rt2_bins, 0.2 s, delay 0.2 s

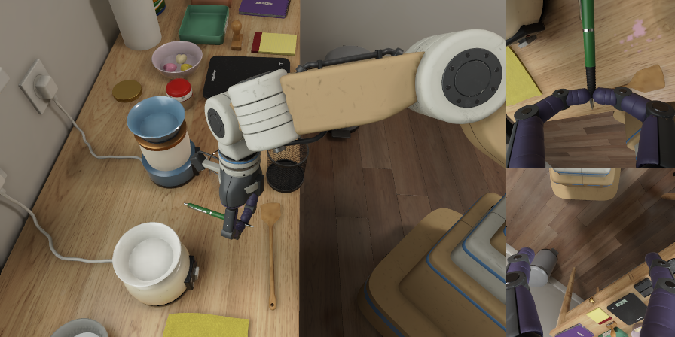R 280 48 307, 0 0 -100, 0 100 0, 126, tips 0 -74 146, 0 74 147. L 418 583 73, -15 14 -98, 40 -89 -19, 2, tips 0 11 129, 0 -8 130. Camera 194 740 639, 44 -36 -82, -65 -76 -1

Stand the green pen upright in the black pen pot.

0 128 128 128 128 128 128 0 128 128 128 128 128 128 128 127 144 136 146 107 255 128 128 128 128 128 128
